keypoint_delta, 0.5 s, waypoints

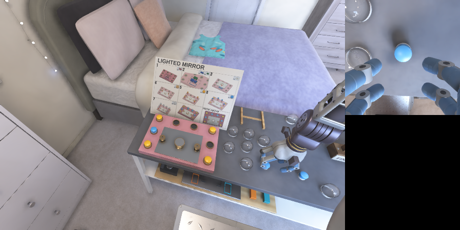R 398 599 254, 0 100 1, 98 0 -20, 50, tips 18 -33 147, 18 33 146, -18 33 146, -18 -33 146. Base. Camera 672, 0 76 64, 100 0 0

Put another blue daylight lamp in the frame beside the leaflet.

R500536500511501498490500502t500507500i500493500m500493500r500507500 B500500500
